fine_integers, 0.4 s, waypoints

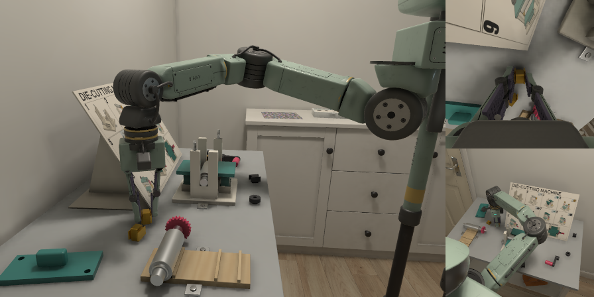R 728 209 814, 0 0 -100, -88 -48 0, 21. Base. Camera 444 753 1118, 21 -94 -28, -97 -22 2
72782,20855,81356,27023,-16016,-52,2072,0,0,0

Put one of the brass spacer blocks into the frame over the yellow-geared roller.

72901,19837,86697,27098,-15908,-46,1114,4,-1,0
